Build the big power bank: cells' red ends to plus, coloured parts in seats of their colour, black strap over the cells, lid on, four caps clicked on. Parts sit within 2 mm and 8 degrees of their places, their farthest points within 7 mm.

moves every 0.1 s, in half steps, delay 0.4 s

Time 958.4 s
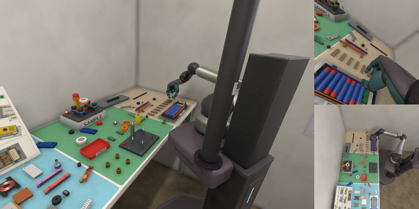C524 R526597504496600492412501548010t515529624i515565625m507544574r490540566l478539559e627561454

R396498408503496501500e429462549
R401500404502496499500e420462550
R404500401e411462549
R409498397500496500500e404464546
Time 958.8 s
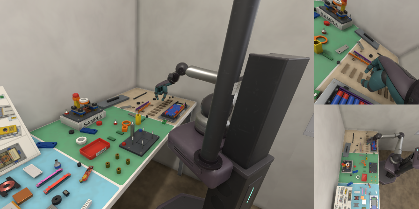C524 R506597490497600493411500546010t515529624i515565625m507544574r490540566l478539559e618555463

R412498394502496499500e396462542
R417498390e390466538
R420498386503498501500e382468532
R425498382503496501500e377468525
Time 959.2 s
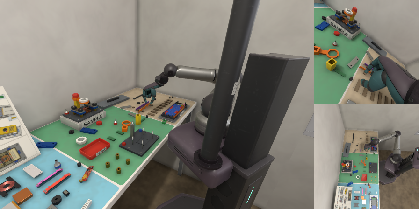C524 R489597473497600494410500544010t515529624i515565625m507544574r490540566l478539559e602548471

R431500380e372468517
R437500378502496499500e367470508
R442500374e364472500
R447498372500496500500e362474489
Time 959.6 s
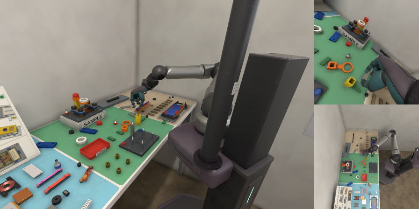C524 R474597454498600495410500543010t515529624i515565625m507544574r490540566l478539559e582542477

R453498370500496500500e360474477
R459498370502496499500e360474466
R465498368e360476455
R470498366502496499500e365478445
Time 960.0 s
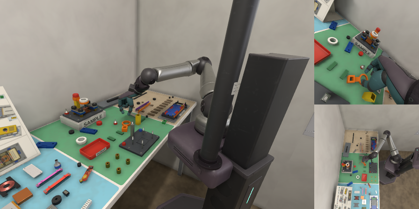C524 R462597432498600496409500541010t515529624i515565625m507544574r490540566l478539559e558536478

R474498365e368484435
R481498364500496500500e375484424
R486498362e380488416
R491498363503496501500e387488407
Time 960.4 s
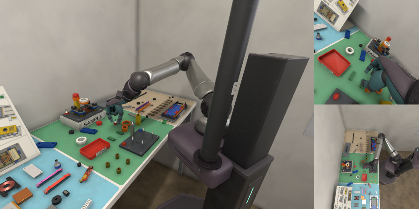C524 R455597409499600497408500539010t515529624i515565625m507544574r490540566l478539559e533532471

R495500363e393492398
R499498362502496499500e402496393
R505498362e412496387
R510500362502496499500e421500382
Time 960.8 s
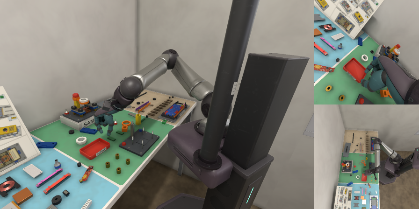C524 R451597385499600497407500537010t515529624i515565625m507544574r490540566l478539559e511529456

R512504364e428504377
R517514364502496499500e436510376
R518524368500496500500e444520376
R520542386500496500500e453530389
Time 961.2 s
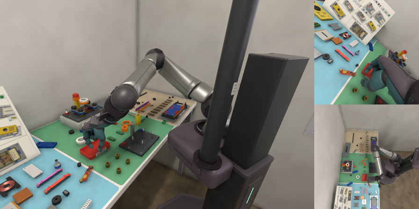C524 R450597361500600499406500535010t515529624i515565625m507544574r490540566l478539559e495528436

R518556408e462538407
R513558442501498502500e473536437
R508550469500498500500
R504530488500498500500
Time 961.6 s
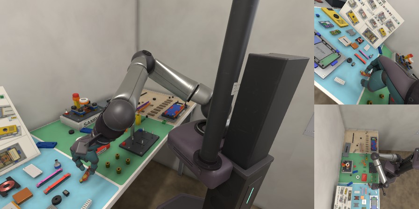C524 R453600337500600499406500533010t515529624i515565625m507544574r490540566l478539559e484531415

hold
hold
hold
hold
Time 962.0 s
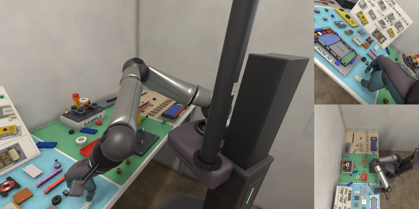C524 R454610327500600500405500532010t515529624i515565625m507544574r490540566l478539559e481536406

hold
R503498503
hold
R503498503
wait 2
R503514501
